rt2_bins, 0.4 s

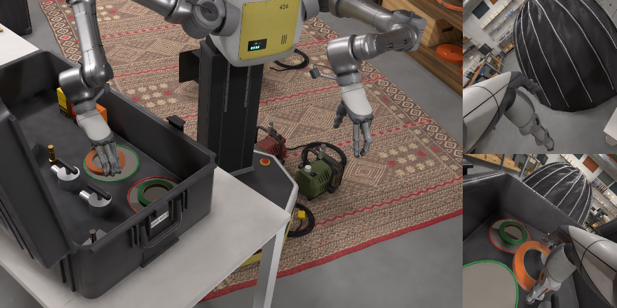R 367 -654 161, 5 0 -100, 98 17 5, 104, tips 9 -9 133, 25 113 135, 7 111 136, -11 107 131. L 691 -74 312, 0 0 -100, -100 0 0, 104, tips 9 10 133, 26 -112 135, 6 -113 135, -11 -43 71. Camera 1631 -963 1316, -65 37 -66, 44 89 7

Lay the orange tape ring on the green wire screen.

0 71 155 103 128 127 157 33 127 128 129 128 128 128 128 128 128 128 128 128 128 128 128 128 128 128 0 128 128 128 128 128 128 128 128 128 128 128 128
